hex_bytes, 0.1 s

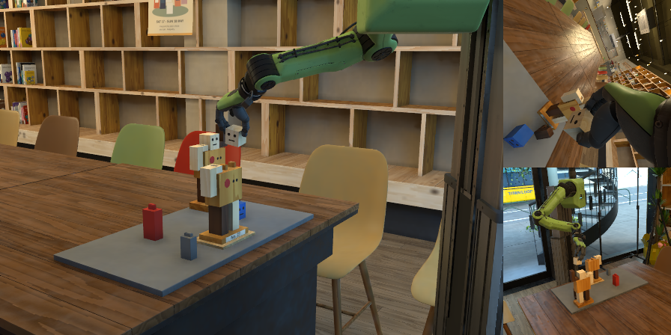R -44 208 1442, 13 86 49, -85 -15 50, 37, tips 15 20 124, 24 72 125, 6 72 125, -11 43 56. Base. Camera 470, 0 21 98, 100 0 0

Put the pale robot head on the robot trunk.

8647F77C879882973AC44800800800800800800800800800800800800800800800
